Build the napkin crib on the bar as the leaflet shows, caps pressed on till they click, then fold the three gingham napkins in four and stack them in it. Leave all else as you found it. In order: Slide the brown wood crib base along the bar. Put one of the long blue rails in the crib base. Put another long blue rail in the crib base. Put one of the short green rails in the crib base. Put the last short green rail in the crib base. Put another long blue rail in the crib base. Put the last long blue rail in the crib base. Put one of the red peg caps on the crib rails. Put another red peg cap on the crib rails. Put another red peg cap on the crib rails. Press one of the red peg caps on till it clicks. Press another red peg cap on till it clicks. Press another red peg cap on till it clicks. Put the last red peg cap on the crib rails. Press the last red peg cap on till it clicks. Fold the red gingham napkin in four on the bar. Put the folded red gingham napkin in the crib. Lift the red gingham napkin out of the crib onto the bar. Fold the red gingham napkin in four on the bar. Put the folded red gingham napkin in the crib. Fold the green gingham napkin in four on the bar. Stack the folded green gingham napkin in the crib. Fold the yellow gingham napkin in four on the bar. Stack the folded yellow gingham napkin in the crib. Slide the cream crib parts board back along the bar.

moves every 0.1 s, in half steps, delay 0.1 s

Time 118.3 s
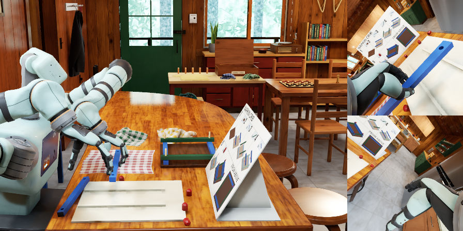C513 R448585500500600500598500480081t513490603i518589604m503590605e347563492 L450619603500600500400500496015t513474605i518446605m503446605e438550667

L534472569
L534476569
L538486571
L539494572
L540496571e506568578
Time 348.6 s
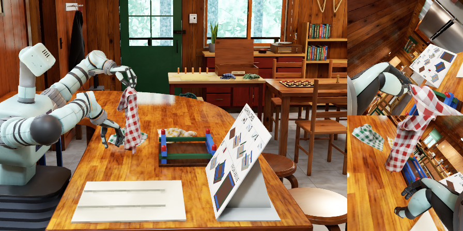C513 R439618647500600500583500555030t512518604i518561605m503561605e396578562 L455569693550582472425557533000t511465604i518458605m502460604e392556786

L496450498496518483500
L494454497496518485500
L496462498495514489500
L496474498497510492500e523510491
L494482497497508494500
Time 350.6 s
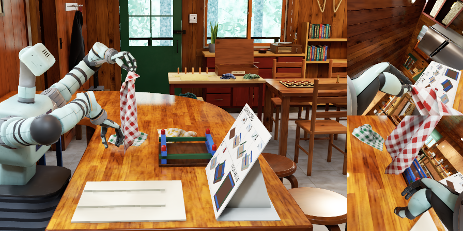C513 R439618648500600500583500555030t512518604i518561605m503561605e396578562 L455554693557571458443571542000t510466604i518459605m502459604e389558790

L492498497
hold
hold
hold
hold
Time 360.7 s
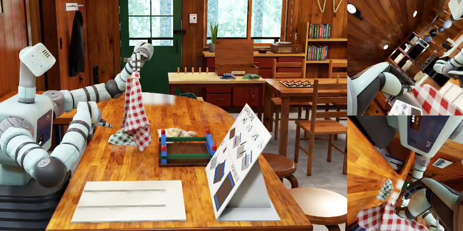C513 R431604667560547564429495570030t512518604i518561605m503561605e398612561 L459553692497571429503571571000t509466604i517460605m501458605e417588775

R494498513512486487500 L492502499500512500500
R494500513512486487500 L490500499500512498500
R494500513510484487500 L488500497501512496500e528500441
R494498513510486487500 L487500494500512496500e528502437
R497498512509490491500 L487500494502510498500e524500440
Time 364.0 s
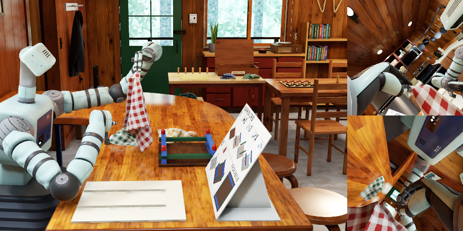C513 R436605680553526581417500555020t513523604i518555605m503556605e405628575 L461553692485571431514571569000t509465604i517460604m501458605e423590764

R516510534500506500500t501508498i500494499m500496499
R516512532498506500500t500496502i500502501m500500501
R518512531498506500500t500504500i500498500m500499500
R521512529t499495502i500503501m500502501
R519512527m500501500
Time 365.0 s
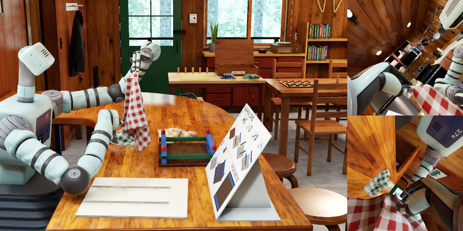C513 R442608693557526578419501559018t513524605i518554605m503555605e411630586 L459554693486571431515571569000t509465604i517460604m501458605e423591763

R500500488502500500500
R499502494
Re507500511
hold
Re509488507 L493498493
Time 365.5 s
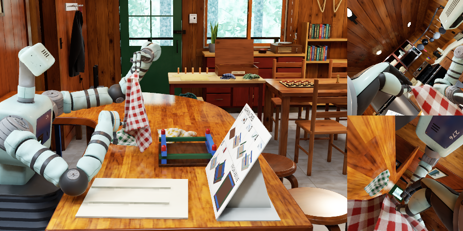C513 R443609691557526578419500559018t513524605i518555605m503555605e411629584 L460554692485571431515571569000t509465604i517460604m501458605e423591763

hold
hold
hold
hold
R494500499
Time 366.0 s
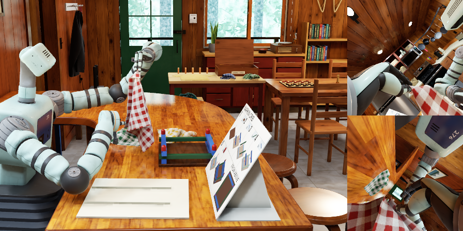C513 R443608691557525578419500559018t513524605i518555605m503555605e411626582 L461553693485570430514571569000t509465604i517460604m501458605e423590764

hold
hold
hold
hold
hold
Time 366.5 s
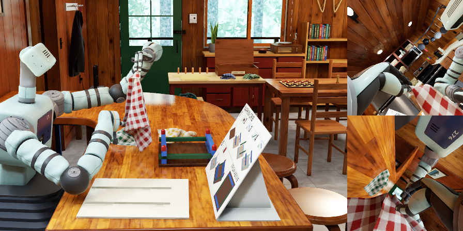C513 R443608691557525578419500559018t513524605i518555605m503555605e411626582 L461553692485570431514571569000t509465604i517460604m501458605e423590764

hold
hold
hold
L479500493
hold
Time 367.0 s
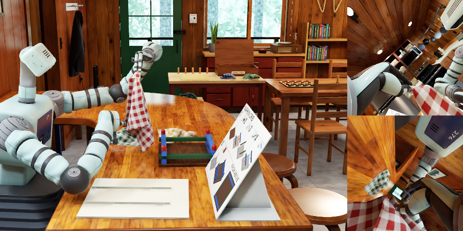C513 R443608691557525578419500559018t513524605i518555605m503555605e411626582 L461553692485571431514571569000t509465604i517460604m501458605e423591764

hold
hold
hold
hold
hold
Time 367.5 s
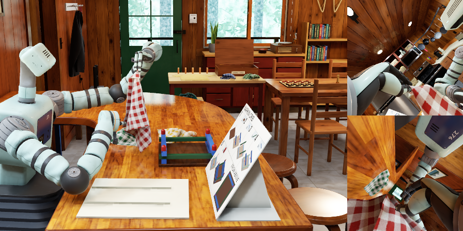C513 R443608691557525578419500559018t513524605i518555605m503555605e411626582 L461553692485571431514571569000t509465604i517460604m501458605e423591764

hold
hold
hold
hold
hold
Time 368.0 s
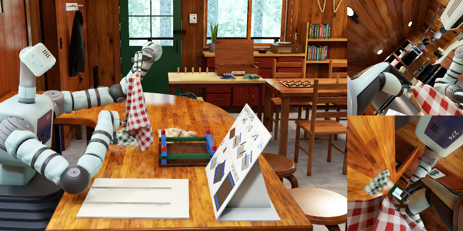C513 R443608691557525578419500559018t513524605i518555605m503555605e411626582 L461553692485571431514571569000t509465604i517460604m501458605e423591764

hold
hold
hold
hold
hold
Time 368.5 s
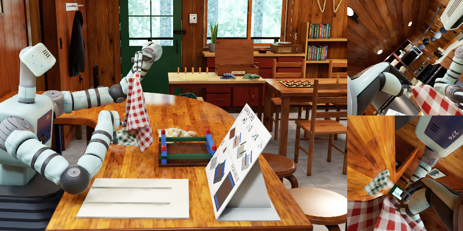C513 R443608691557525578419500559018t513524605i518555605m503555605e411626582 L461553692485571431514571569000t509465604i517460604m501458605e423591764

hold
hold
hold
hold
hold
hold
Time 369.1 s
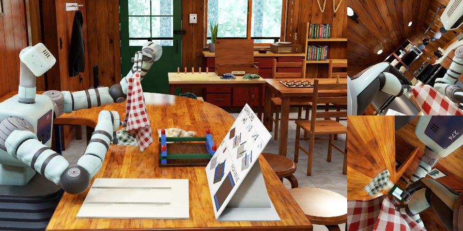C513 R443608691557525578419500559018t513524605i518555605m503555605e411626582 L461553692485571431514571569000t509465604i517460604m501458605e423591764

hold
hold
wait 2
L479500493
R494500503e508476499
Re512434481
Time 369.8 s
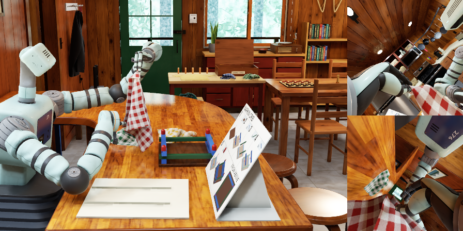C513 R443608691557525578419500559018t513524605i518555605m503555605e411626582 L460553692485571431514571569000t509465604i517460604m501458605e423591764

Re511418479
R496500501500500498500e509424491
Re510438503
Re511456511
Re512474518
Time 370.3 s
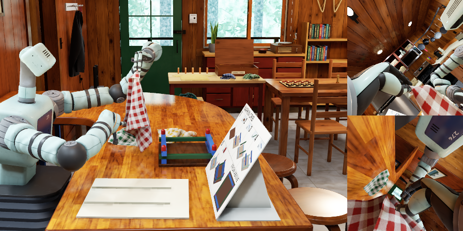C513 R443608691557525579419500559018t513524605i518555605m503555605e411600574 L460553692485571431514571569000t509465604i517460604m501458605e423591764

R494500503498500500500
hold
hold
hold
hold
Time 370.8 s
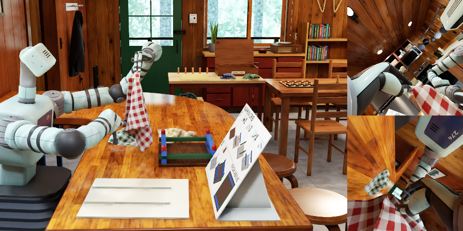C513 R443608691557525578419500559018t513524605i518555605m503555605e411592573 L460553692485571431514571569000t509465604i517460604m501458605e423591764

R495502505
R499502510
R500504512
R502506512498502500500e521544527
R502506512e521546527
R500506512e519546527
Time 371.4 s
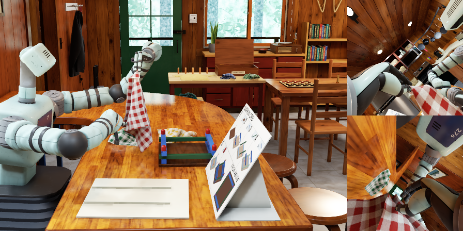C513 R444609693557526578419500559018t513524605i518555605m503555605e412593575 L460553692485571431514571569000t509465604i517460604m501458605e423591764

R500506514e519546527
R502504512498502498500e519546529
R501504510
R497502508
R495502505
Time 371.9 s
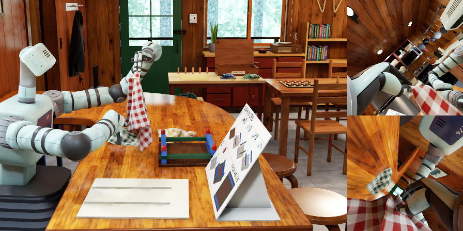C513 R446610695557526578419500559018t513524605i518555605m503555605e414595578 L460553692485571431514571569000t509465604i517460604m501458605e423591764

hold
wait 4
R496500501
hold
hold
hold
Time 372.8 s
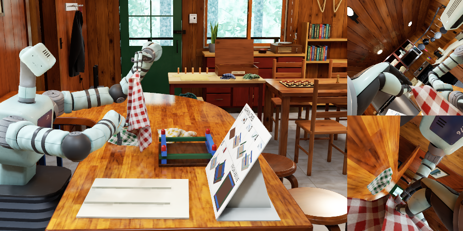C513 R446611695557526578420500559018t513524605i518555605m503555605e414596578 L460553692485571431514571569000t509465604i517460604m501458605e423591764

Rt500501500i500499500
Rt500506500i500495500m500495500
hold
Rt500506500i500494500m500495500
Rt500505500i500494500m500495500
Rt500505500i500494500m500495500
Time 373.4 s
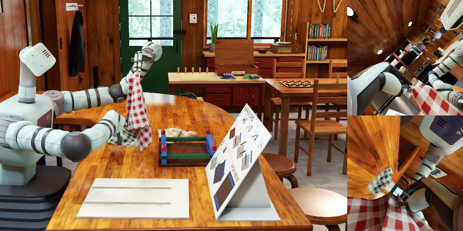C513 R446611695557526578420500559007t513530605i518549606m503549605e414596578 L460553692485571431514571569000t509465604i517460604m501458605e423591764

Rt500505500i500494500m500495500
Rt500506500i500494499m500495500
Rt500506499i500493498m500495500
Rt500508499m500494500
Rt500505499i499497499m500497499
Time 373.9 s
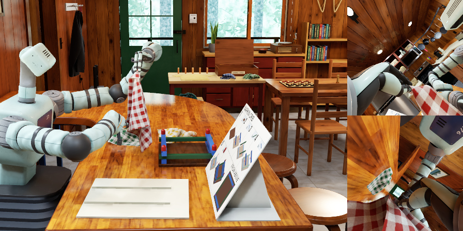C513 R446611695557526578420500559000t513533606i518543606m503544606e414596578 L460553692485571431514571569000t509465604i517460604m501458605e423591764

Rt501516494i498491496m501495496
Rt503529488i497482492m501490494
Rt504535483i497478489m501487493
Rt504533484
hold
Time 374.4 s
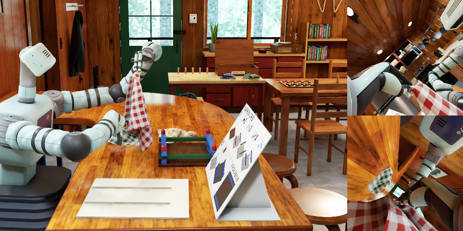C513 R446611695557526578420500559000t512540604i519542605m503541605e414596578 L460553692485571431514571569000t509465604i517460604m501458605e423591764

hold
hold
hold
hold
hold
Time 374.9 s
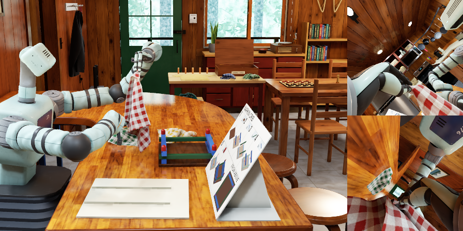C513 R446611695557526578420500559000t512540604i519541605m504543606e414596578 L460553692485570431514571569000t509465604i517460604m501458605e423591764

hold
hold
L479500493
hold
hold
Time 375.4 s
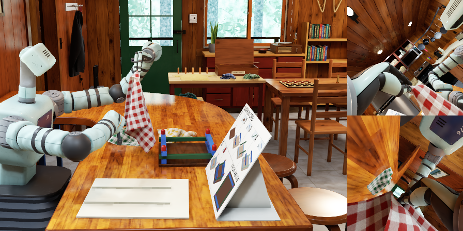C513 R446611695557526578420500559000t512542604i519539604m504544607e414596578 L460553692485570431514571569000t509465604i517460604m501458605e423591764

hold
hold
hold
hold
hold
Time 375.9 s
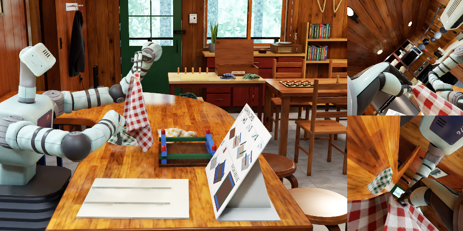C513 R446611695557526578420500559000t512543603i518538604m504543607e414596578 L460553692485570431514571569000t509465604i517460604m501458605e423591764

hold
hold
hold
hold
hold
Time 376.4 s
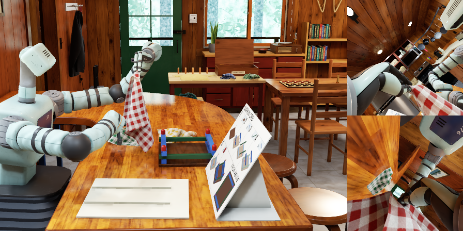C513 R446611695557526578420500559000t512543603i518538604m504543607e414596578 L460553692485570431514571569000t509465604i517460604m501458605e423591764

hold
hold
hold
hold
hold
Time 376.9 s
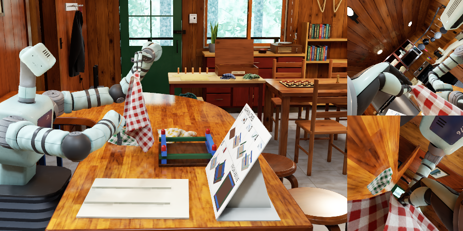C513 R446611695557526578420500559000t512543603i518538604m504543607e414596578 L460553692485570431514571569000t509465604i517460604m501458605e423591764

hold
hold
hold
hold
hold
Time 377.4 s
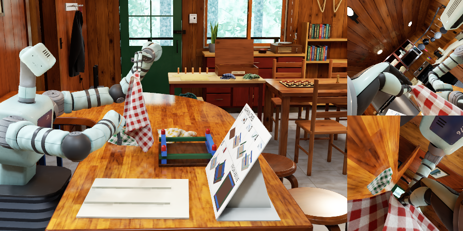C513 R446611695557526578420500559000t511543603i518538604m504544607e414596578 L460553692485570431514571569000t509465604i517460604m501458605e423591764

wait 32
Ri497486492
hold
hold
hold
hold
hold
hold
R488496500496504501500 L481500490503502494500
R484490496493506505500 L484502486e516494454
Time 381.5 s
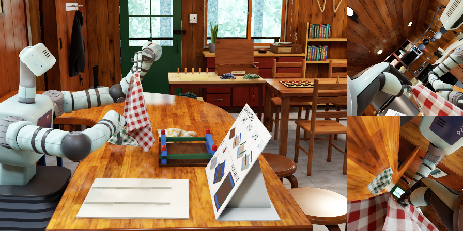C513 R446611695558526577420500560000t511544603i518536603m504544607e414596578 L460554692485571431514571569000t509465604i517460604m501458605e423591764

R479486493493510507500 L484504482505500495500e518496450
R477486493491512509500 L485504478507498495500e516492452
R475484493489512511500 L485504476507498495500e514492451
R472482495489512511500 L485504478505498495500e514494453
R472482495489512511500 L487506478505498495500e514496451
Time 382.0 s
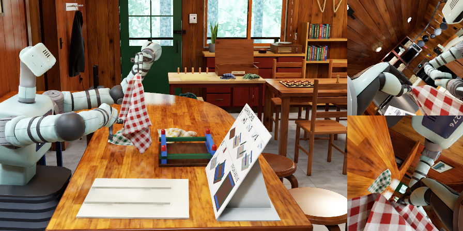C513 R442607692562537569426497567000t511544603i518536603m504544607e410579576 L462555688488573433512568572000t509465604i517460604m501458605e425591760

R474484495489512511500 L489504478505498493500e514492451
R474484495489512511500 L489502478505498493500e512488455
R474484495489512511500 L487504478505498495500
R472482495489512511500 L487504478505498495500
R472484495487510510500 L486504480505498495500
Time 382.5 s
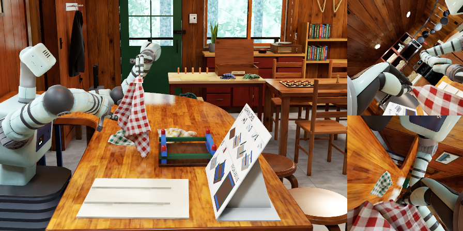C513 R438602688564550558434496575000t511544603i518536603m504544607e402559578 L463557683492576436510565576000t509465604i517460604m501458605e426592756

R472484495487510510500 L486504480504498497500
R475484493489512511500 L486506480504500497500
R477484493491514511500 L487506478505500495500
R475484493489512511500 L487506478505500495500
R475484493489512511500 L486506480505500495500
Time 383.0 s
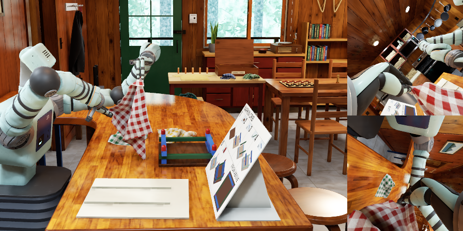C513 R433598684563562546444497583000t511544603i518536603m504544607e391545581 L464559679494579439509562578000t509465604i517460604m501458605e426591754

R477484491489512511500e520514503 L486506480504500497500
R477484491489512511500e524520499 L484506480504500497500
R479484489491512511500e524518499 L484506480505500495500
R479484489492512513500e529524496 L486506480505500495500
R479484487494512513500e535530490 L486506480504500497500
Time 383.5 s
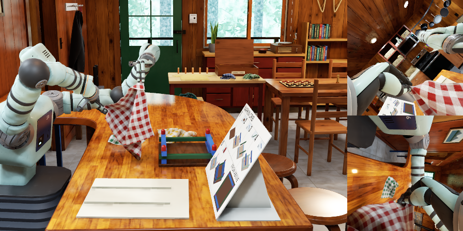C513 R428594680560573532453499588000t511544603i518536603m504545607e383539581 L465561674495581442508558581000t509465604i518460605m501458605e427591751

R484486484496510516500 L486506480504500497500
R486484482500510516500 L485504478505500495500
R484484482500510516500e538540485 L485506478505500495500
R484482482500510516500e540542485 L484506480504500497500
R486484482500508516500e540540487 L484506482504500497500
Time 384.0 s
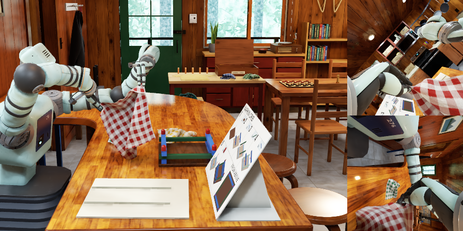C513 R425589675551582525463495593000t511545603i518536603m504545608e382542576 L466564669497584445506555583000t509465604i518460605m501458605e427590748

R486484482500508518500e537536491 L484506482505502495500
R486484482500510518500e537534493 L484504480505502495500
R486484482500510516500e535532494 L484504480504500497500
R486482482500510516500e535528496 L484504480504500497500
R486482482500508518500e534528498 L484506480505500495500
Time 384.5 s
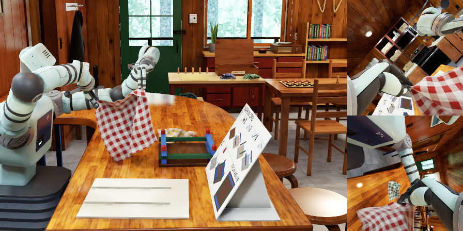C513 R422585669539589522472489595000t511545603i518536603m504545608e382548570 L467566665497586449504551586000t509465604i518460605m501458605e428589745

R486482482500508518500e534528498 L482504482
R486484482500510516500e534528500 L482506482503502494500
R486482484500510516500e532524500 L482504480505502495500
R486484482500508516500 L482506480505502495500
R486484482500508518500 L482504482505502495500
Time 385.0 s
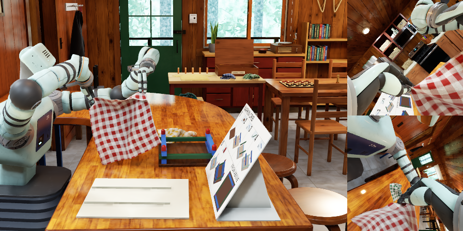C513 R419581663526595519483485597000t511545603i518536603m504545608e381552566 L468569660499588452503548588000t509465604i518460605m501458605e428588742

R486482482500510518500e530518504 L480504481505500495500
R486482482500510516500e534522504 L480504481505500495500
R486484484500508516500e542530503 L480504479505502495500
R486484484500508518500e552540505 L480504479505502495500
R486484482500508518500e558548505 L480504481
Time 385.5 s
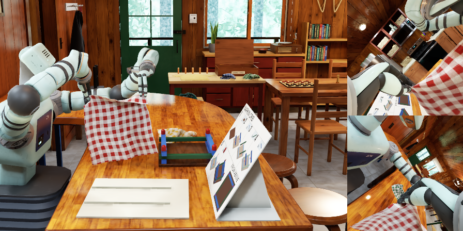C513 R416577657512598517494483598000t511545603i518536603m504545608e381556563 L468571655500590456501544590000t509465604i518460605m501458605e428587739

R488484484500508514500e558548507 L480502483503502494500
R489486489500506512500e557544511 L480500485503502494500
R491490493501504510500e551536512 L479500489
R493492495499504506500e543528513 L477498493503504494500
Re538522515
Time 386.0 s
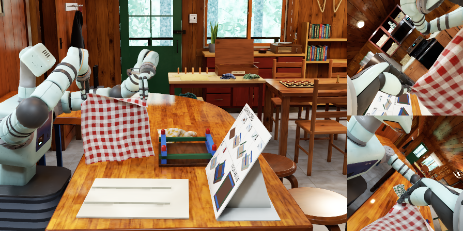C513 R414573653501599517502483598000t511545603i518536603m504545608e387565561 L469573652501591458500542591000t509465604i518460605m501458605e428587736

R494498503 L474494497
hold
hold
hold
hold
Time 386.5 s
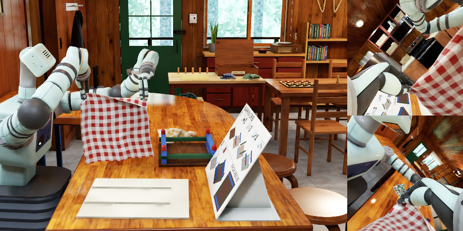C513 R414573653500599517503483599000t511545603i518536603m504545608e388566561 L469573652501591459500541591000t509465604i518460605m501458605e428586736

hold
hold
hold
hold
hold
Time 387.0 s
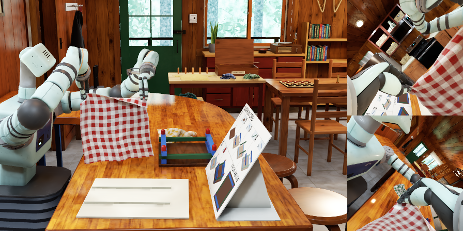C513 R414573653501599517503483599000t511545603i518536603m504545608e388566561 L469573652501591459500541591000t509465604i518460605m501458605e428586736

hold
hold
R493496505 L478494499
R491494507
hold
hold
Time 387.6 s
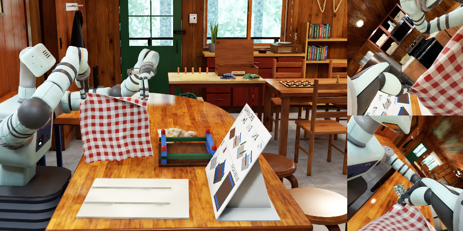C513 R414573653501599517503483599000t511545603i518536603m504545608e388566561 L470573652501591458500542591000t509465604i518460605m501458605e428586736

hold
hold
hold
hold
R496498503
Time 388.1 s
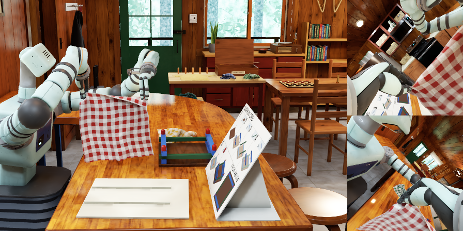C513 R414573653501599517503483599000t511545603i518536603m504545608e388566562 L470573652501591458500542591000t509465604i518460605m501458605e428586736

hold
hold
hold
hold
hold
